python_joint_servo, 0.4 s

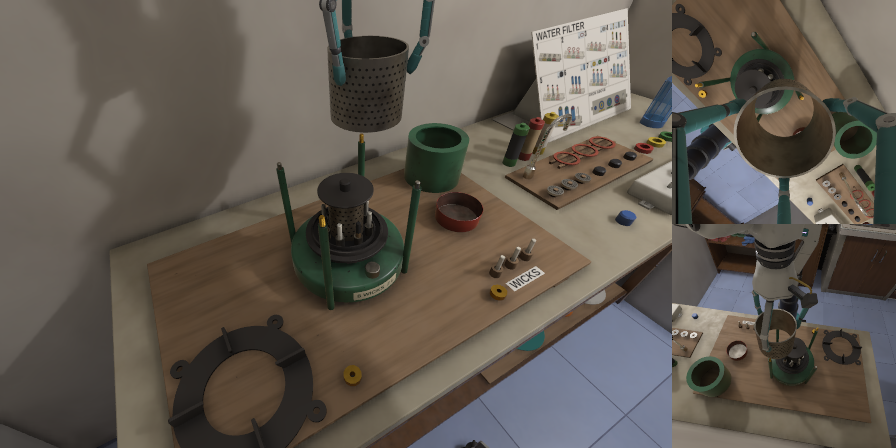R joints 120 15 -94 59 -69 104 -66, 601 1 1161, 0 1 -100, 37 -93 -1, 106, tips 0 -58 199, 51 30 200, -52 30 200. Torso joints 301. Camera 182 271 1322, 65 -32 -69, -48 -88 -5
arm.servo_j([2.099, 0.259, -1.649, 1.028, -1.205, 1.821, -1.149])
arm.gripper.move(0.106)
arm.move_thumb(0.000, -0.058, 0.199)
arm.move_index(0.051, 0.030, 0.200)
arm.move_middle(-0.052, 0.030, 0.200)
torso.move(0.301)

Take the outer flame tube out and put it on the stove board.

arm.servo_j([2.072, 0.323, -1.695, 0.854, -1.275, 1.844, -1.309])
arm.gripper.move(0.091)
arm.move_thumb(0.000, -0.043, 0.198)
arm.move_index(0.030, 0.018, 0.198)
arm.move_middle(-0.031, 0.017, 0.198)
